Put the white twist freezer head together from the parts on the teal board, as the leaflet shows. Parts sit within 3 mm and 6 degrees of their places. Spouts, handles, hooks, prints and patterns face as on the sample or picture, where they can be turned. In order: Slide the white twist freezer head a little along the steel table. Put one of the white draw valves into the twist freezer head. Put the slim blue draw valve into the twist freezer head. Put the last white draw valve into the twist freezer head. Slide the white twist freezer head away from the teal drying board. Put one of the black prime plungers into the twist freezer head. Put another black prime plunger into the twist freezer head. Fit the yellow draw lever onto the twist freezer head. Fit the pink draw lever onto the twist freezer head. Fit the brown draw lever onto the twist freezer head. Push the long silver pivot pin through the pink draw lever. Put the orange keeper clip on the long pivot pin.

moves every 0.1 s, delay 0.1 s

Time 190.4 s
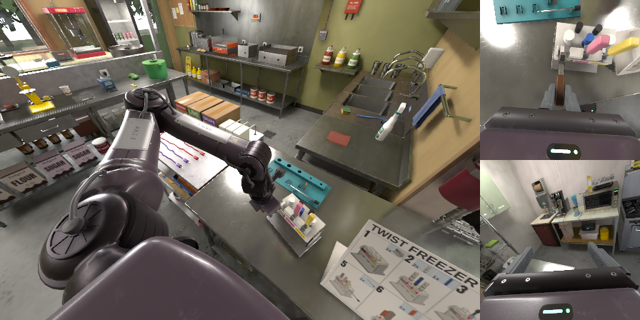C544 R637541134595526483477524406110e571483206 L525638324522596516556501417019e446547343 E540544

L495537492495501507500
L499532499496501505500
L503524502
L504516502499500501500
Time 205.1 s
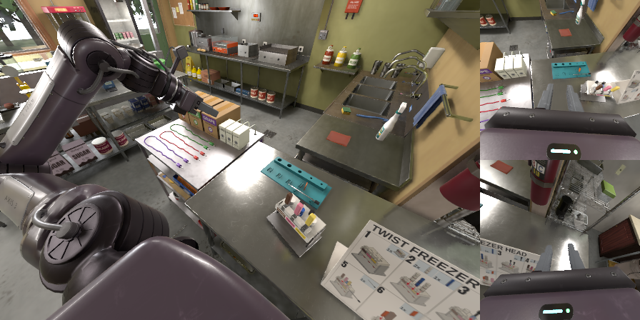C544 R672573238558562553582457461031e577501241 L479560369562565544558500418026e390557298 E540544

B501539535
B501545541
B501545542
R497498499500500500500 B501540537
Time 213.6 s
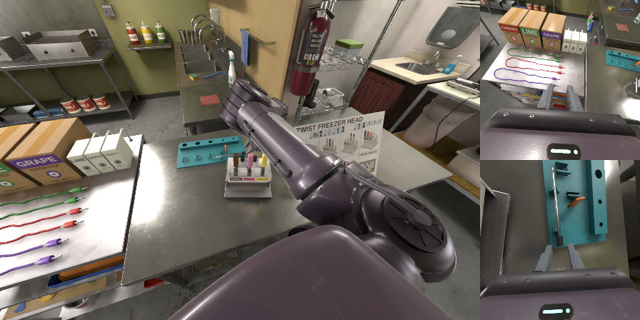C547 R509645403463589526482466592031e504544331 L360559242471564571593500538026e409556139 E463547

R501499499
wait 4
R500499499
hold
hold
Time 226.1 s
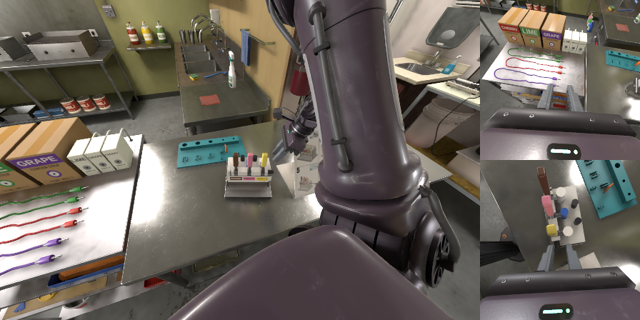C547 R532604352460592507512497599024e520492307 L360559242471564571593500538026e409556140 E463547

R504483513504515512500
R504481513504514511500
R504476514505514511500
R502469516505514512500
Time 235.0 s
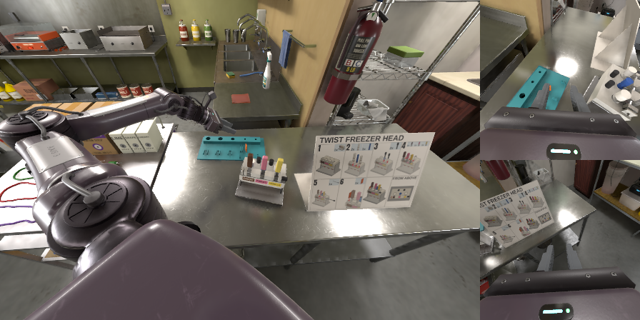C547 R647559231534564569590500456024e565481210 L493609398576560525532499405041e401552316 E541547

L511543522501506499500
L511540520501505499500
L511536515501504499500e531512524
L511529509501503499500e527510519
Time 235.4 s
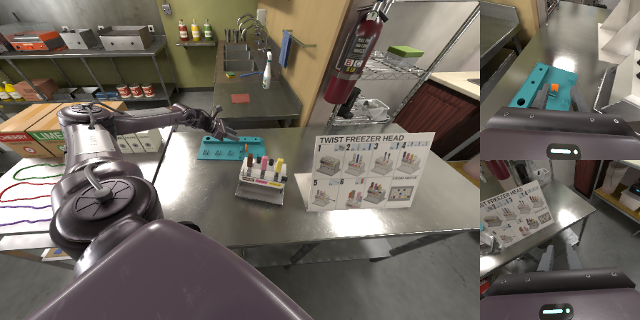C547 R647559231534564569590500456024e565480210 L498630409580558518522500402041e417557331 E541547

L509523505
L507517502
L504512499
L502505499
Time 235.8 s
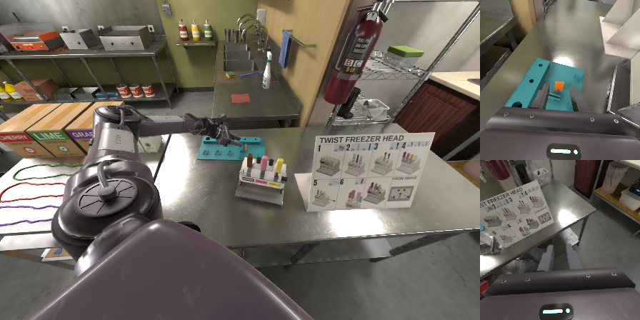C547 R647559230534564569590500456024e565480210 L502640412580557516520500402041e422560334 E541547

hold
hold
hold
L504502499500500500497
L509506500
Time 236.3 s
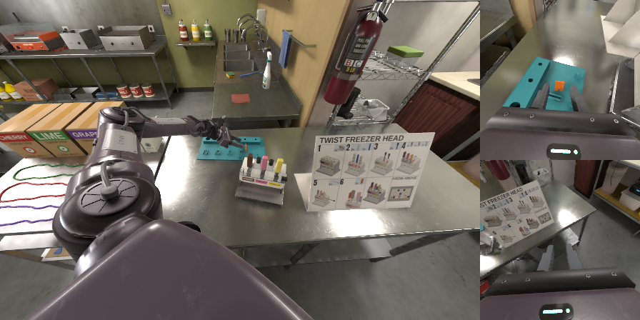C547 R647559231534564569590500456024e565480210 L502641412580557517520500402041e424561335 E541547

L513510501500501500500
L514511502
L512509501
L508506500
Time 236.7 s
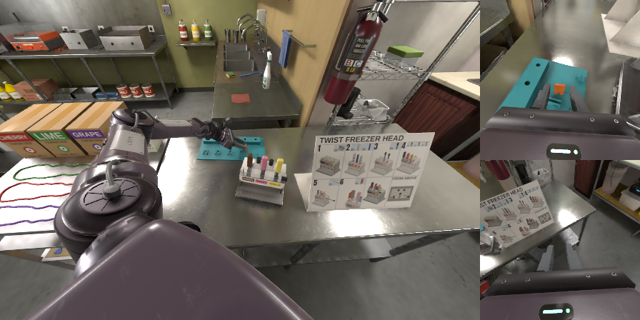C547 R647559231534564569590500456024e565480210 L508646413580557515519500402038e429565337 E541547

L504502499
hold
hold
hold
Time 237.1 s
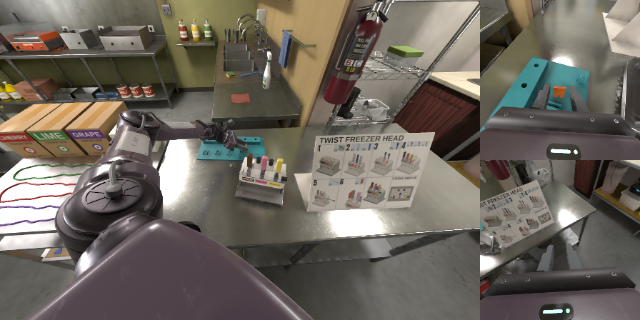C547 R647559230534564569590500456024e565480210 L509648413580557516519500402038e430565337 E541547

L500499499500500500462
hold
hold
hold
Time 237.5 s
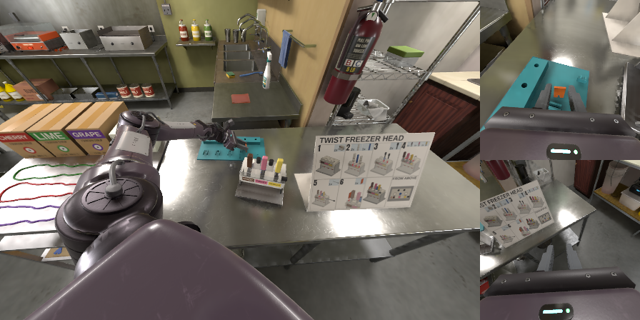C547 R647559230534564569590500456024e565480210 L509648414580557516519500402023e430566337 E541547

hold
hold
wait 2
L500492498
L500486498
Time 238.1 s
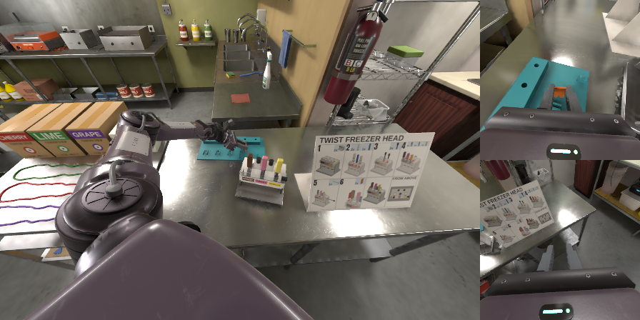C547 R647559230534564569590500456024e565480210 L509648413580557516519500402022e430566337 E541547

L499480496501501500500
L498476493
L497475483500503500500
L495477473499505500500
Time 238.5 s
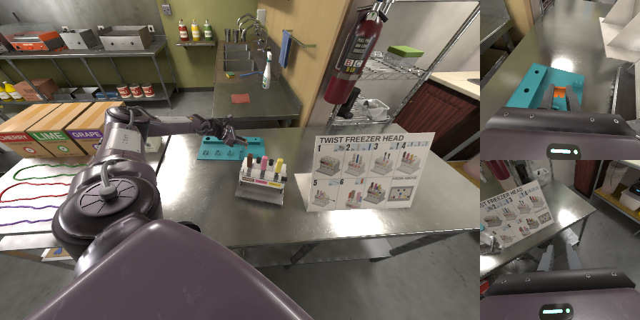C547 R647559230534564569590500456024e565480210 L509638410581557514517500402022e424560335 E541547

L493477464499507500500
L491476459500508500500
L489475456500508500500
L488473455500509500500
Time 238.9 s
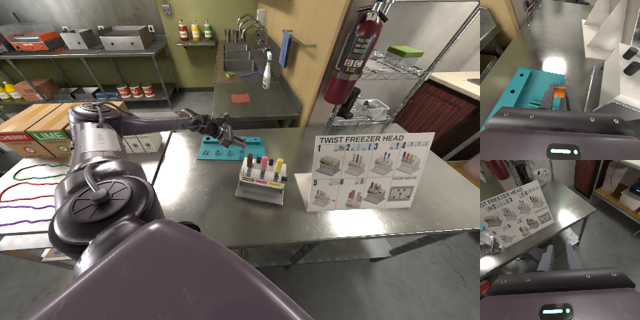C547 R647559230534564569590500456024e565480210 L505629396582557507509500400022e415556329 E541547

L488473455499510500500
L487473456499510500500
L488474456499510499500
L490474455500510499500
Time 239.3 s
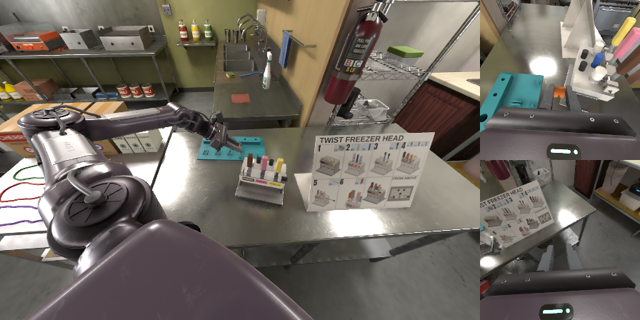C547 R647559231534564569590500456024e565481210 L499616375582557494493500400022e401552316 E541547

L493475456500510500500
L495476458500509500500e488502481
L499481463499508500500
L502486469499506500500
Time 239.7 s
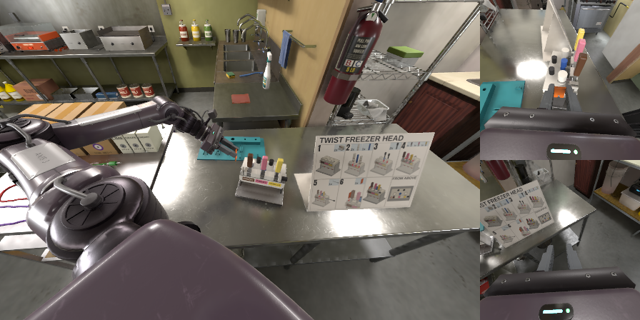C547 R647559231534564569590500456024e565481210 L497608359581557485482500402022e396552308 E541547

L508495477499504500500
L513502485500503500500
L513505491
L510504495
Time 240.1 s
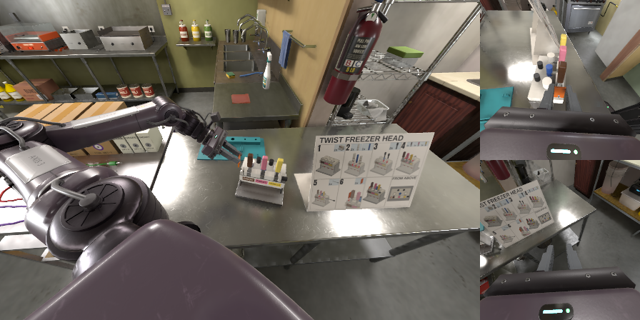C547 R647560231534564569590500456024e565481211 L501607351579557480476499403022e394552306 E541547

L505502497
hold
hold
hold
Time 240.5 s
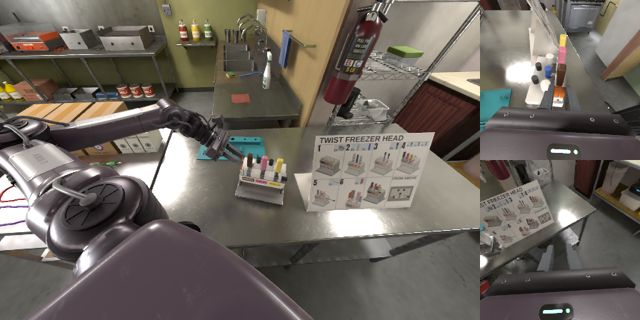C547 R647560231534564569590500456024e565481210 L503608350579557480476499403022e395552307 E541547

L502501499
L505503499
L506505499501499501500
L505505498
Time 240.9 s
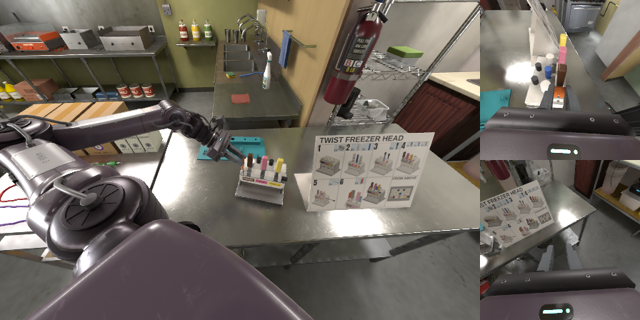C547 R647559231534564569590500456024e565481210 L504609350579557480476500403022e396552308 E541547

L502504498
L500503498
L499503499
L499503499
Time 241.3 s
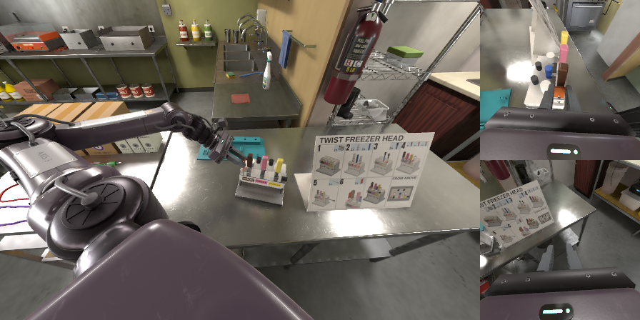C547 R647559231534564569590500456024e565481210 L505611350579558481477500403022e396552309 E541547

hold
L500504499
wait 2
L500500499
L500497498
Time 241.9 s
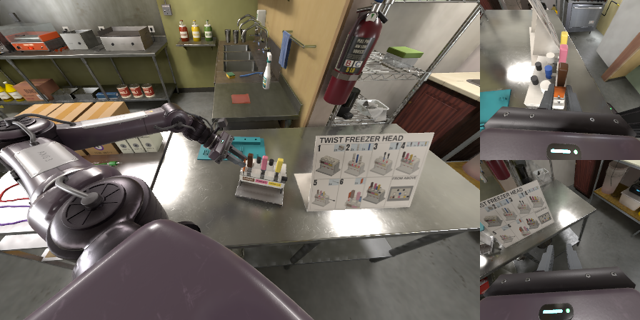C547 R647560231534564569590500456024e565481211 L505611350580557481477500403022e396552310 E541547

L499496498500500500500
L499498498
L499501498500501499500
L499503498
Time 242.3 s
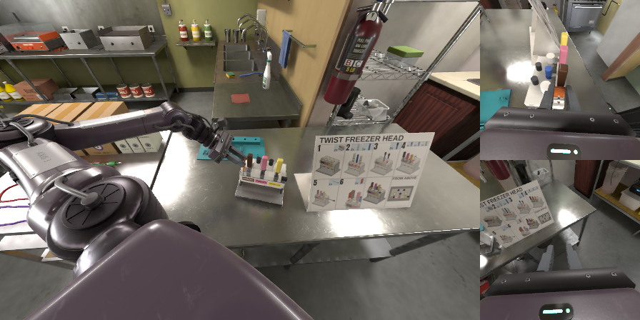C547 R647559231534564569590500456024e565481210 L505610350579558481477500403022e396552309 E541547

L500503498
L500502499
L500501499
hold
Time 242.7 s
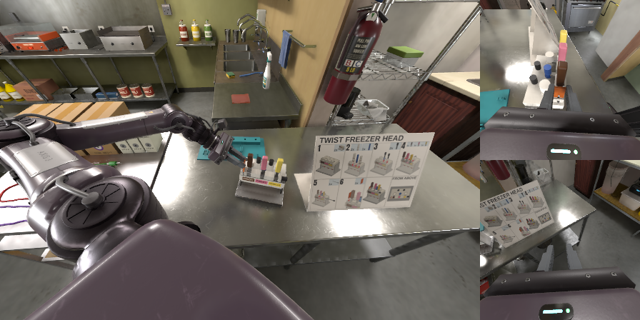C547 R647559231534564569590500456024e565481210 L505611350580557480476500403022e396552309 E541547

hold
hold
L500505499
L500511499
L500516498
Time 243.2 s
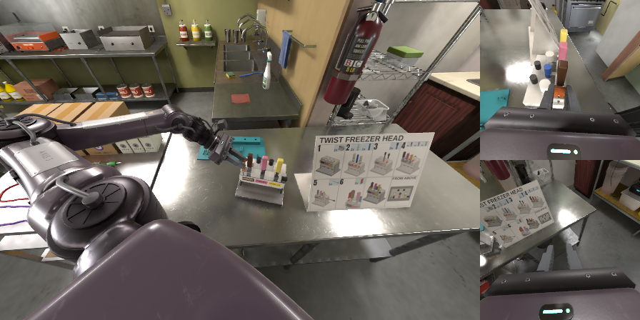C547 R647559231534564569590500456024e565481210 L505613350580557480476500403022e396552310 E541547

L500517498500499500500
L500521498499499501500
L501524498
L501521498
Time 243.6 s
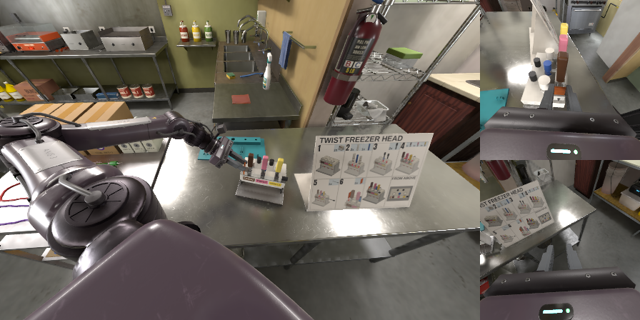C547 R648560231534564569590500456024e566481212 L506616351582555481476501403022e398552312 E541547

hold
L501516498
L501512498
L501507498
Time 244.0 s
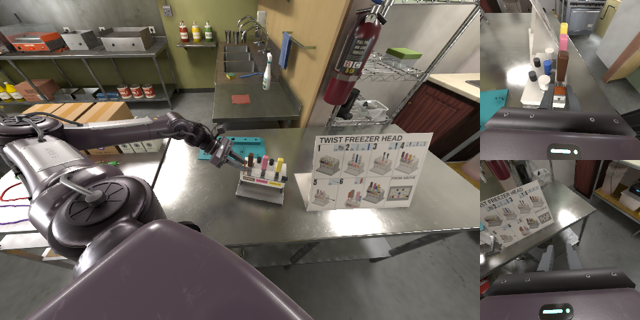C547 R648560231534564569590500456024e566481212 L505616351582554480476501403022e398552312 E541547

L501504498
hold
L500503498
hold
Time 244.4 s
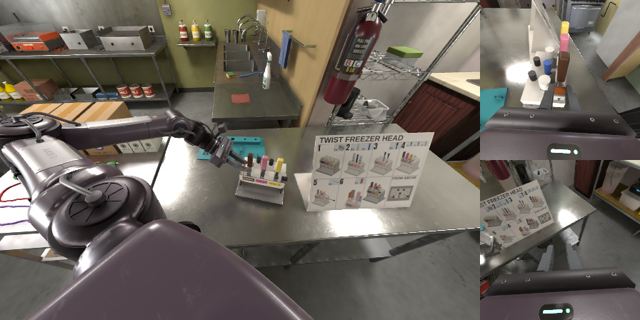C547 R648559231534564569590500456024e565481211 L505616350580556480476500403022e397552311 E541547

hold
L500499499500500500500
hold
hold
hold
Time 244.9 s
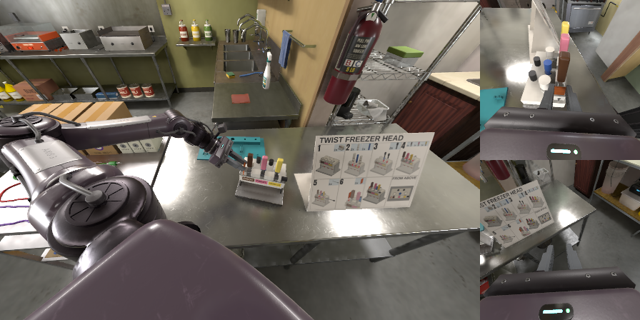C547 R647559231534564569590500456024e565481210 L505616350580556480476499403022e397552310 E541547

L500500498501500500510
L500500498500500500506
hold
L500499499
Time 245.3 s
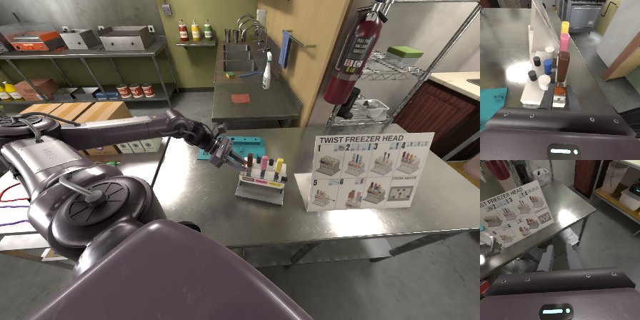C547 R647559231534564569590500456024e565481210 L505616350580556480476499403032e397552310 E541547

L499499499
L497498499
L493496499500500501500
L489491500
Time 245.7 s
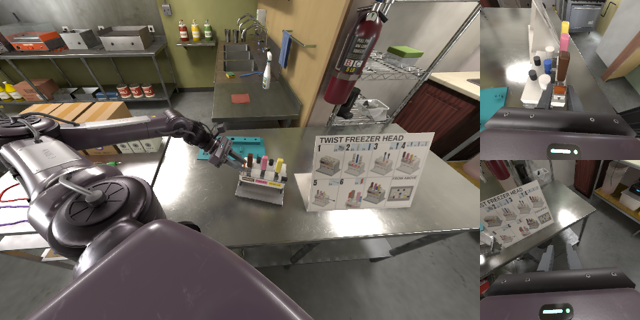C547 R647559231534564569590500456024e565481210 L504616350580557480476499403028e397552310 E541547

L487485502
L487480502
L490477501
L494478500
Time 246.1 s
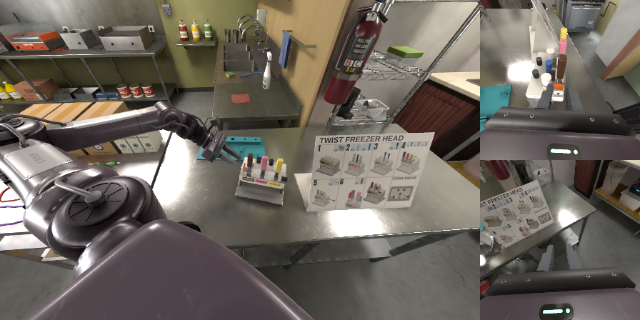C547 R647559231534564569590500456024e565481210 L499609351580557480476499403028e395551306 E541547

L497481500
L499488500
L500495499
hold
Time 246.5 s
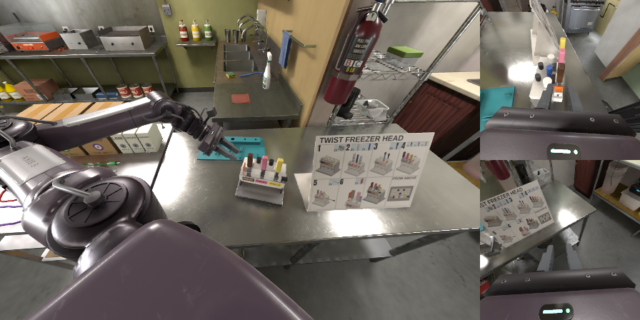C547 R647560231534564569590500456024e565481210 L497602352580557480476499403028e393551305 E541547

hold
L497495499500500500540
L493490500500500500540
L489485501501500500540
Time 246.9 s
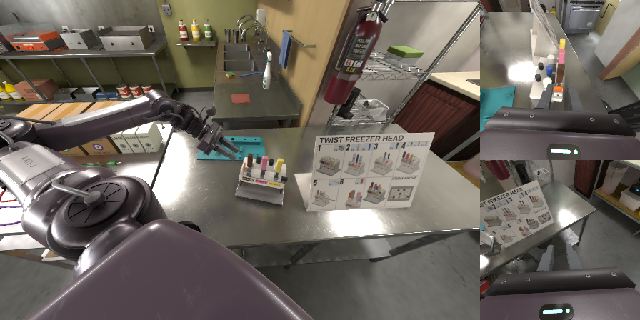C547 R647560231534564569590500456024e565481210 L497601352580557480476499403028e393551304 E541547

L486481502501500500540e497503495
L482476503500500500534
L480472504
L480472504
